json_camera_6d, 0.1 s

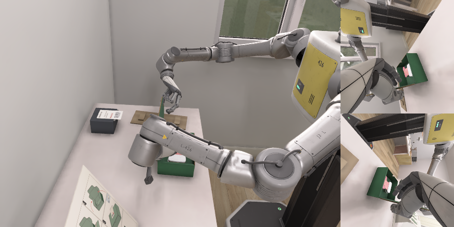R -22 -22 1249, -45 87 -18, 83 34 -45, 22, tips 15 32 134, 26 70 136, 7 70 135, -11 44 71. L -46 141 989, -36 20 91, -90 19 -40, 22, tips 15 -32 134, 25 -70 135, 6 -69 135, -11 -71 132. Base. Camera 1598, 6 -85 -53
{"right": {"position": [-0.022, -0.022, 1.249], "rotation": [0.333, 0.354, 0.874, 0.827, 0.335, -0.451], "gripper": 0.022, "thumb": [0.015, 0.032, 0.134], "index": [0.026, 0.070, 0.136], "middle": [0.007, 0.070, 0.135], "ring": [-0.011, 0.044, 0.071]}, "left": {"position": [-0.046, 0.141, 0.989], "rotation": [0.253, 0.962, -0.107, -0.897, 0.192, -0.398], "gripper": 0.022, "thumb": [0.015, -0.032, 0.134], "index": [0.025, -0.070, 0.135], "middle": [0.006, -0.069, 0.135], "ring": [-0.011, -0.071, 0.132]}, "base": [0.000, 0.000, 0.000]}

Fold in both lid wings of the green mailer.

{"right": {"position": [-0.028, -0.006, 1.241], "rotation": [0.332, 0.355, 0.874, 0.826, 0.338, -0.451], "gripper": 0.022, "thumb": [0.015, 0.032, 0.134], "index": [0.026, 0.070, 0.136], "middle": [0.007, 0.070, 0.135], "ring": [-0.011, 0.044, 0.071]}, "left": {"position": [-0.050, 0.140, 1.007], "rotation": [0.253, 0.962, -0.106, -0.896, 0.191, -0.400], "gripper": 0.022, "thumb": [0.015, -0.031, 0.135], "index": [0.025, -0.069, 0.135], "middle": [0.006, -0.069, 0.135], "ring": [-0.011, -0.070, 0.132]}, "base": [0.000, 0.000, 0.000]}
